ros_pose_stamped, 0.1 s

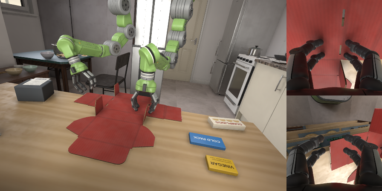R 405 -263 781, 0 42 -91, -1 91 42, 46, tips 18 -31 147, 18 31 147, -18 31 147, -18 -31 147. L 504 89 767, 1 0 -100, 1 100 0, 49, tips 18 33 146, 18 -33 146, -18 -32 146, -18 33 146. Base. Camera 1121 180 1103, -91 -15 -40, -20 98 9
right_pose: {position: {x: 0.4052, y: -0.2631, z: 0.7813}, orientation: {x: -0.006, y: 0.976, z: 0.216, w: 0.002}}
right_gripper: {position: 0.0458}
right_thumb: {thumb_x: 0.0184, thumb_y: -0.0309, thumb_z: 0.1466}
right_index: {index_x: 0.0184, index_y: 0.0310, index_z: 0.1467}
right_middle: {middle_x: -0.0184, middle_y: 0.0309, middle_z: 0.1466}
right_ring: {ring_x: -0.0184, ring_y: -0.0311, ring_z: 0.1469}
left_pose: {position: {x: 0.5035, y: 0.0889, z: 0.7673}, orientation: {x: 0.003, y: 1.000, z: -0.002, w: 0.003}}
left_gripper: {position: 0.0494}
left_thumb: {thumb_x: 0.0184, thumb_y: 0.0326, thumb_z: 0.1464}
left_index: {index_x: 0.0184, index_y: -0.0328, index_z: 0.1461}
left_middle: {middle_x: -0.0184, middle_y: -0.0318, middle_z: 0.1463}
left_ring: {ring_x: -0.0184, ring_y: 0.0329, ring_z: 0.1461}
base: {forward: 0.0000, left: 0.0000, turn_left: 0.000}

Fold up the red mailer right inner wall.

right_pose: {position: {x: 0.4060, y: -0.2559, z: 0.7679}, orientation: {x: -0.006, y: 0.976, z: 0.216, w: 0.001}}
right_gripper: {position: 0.0460}
right_thumb: {thumb_x: 0.0183, thumb_y: -0.0305, thumb_z: 0.1461}
right_index: {index_x: 0.0184, index_y: 0.0309, index_z: 0.1467}
right_middle: {middle_x: -0.0184, middle_y: 0.0309, middle_z: 0.1465}
right_ring: {ring_x: -0.0184, ring_y: -0.0314, ring_z: 0.1469}
left_pose: {position: {x: 0.5007, y: 0.0894, z: 0.7570}, orientation: {x: 0.002, y: 1.000, z: 0.002, w: 0.000}}
left_gripper: {position: 0.0562}
left_thumb: {thumb_x: 0.0184, thumb_y: 0.0331, thumb_z: 0.1470}
left_index: {index_x: 0.0184, index_y: -0.0384, index_z: 0.1476}
left_middle: {middle_x: -0.0184, middle_y: -0.0345, middle_z: 0.1470}
left_ring: {ring_x: -0.0184, ring_y: 0.0343, ring_z: 0.1474}
base: {forward: 0.0001, left: 0.0000, turn_left: 0.000}
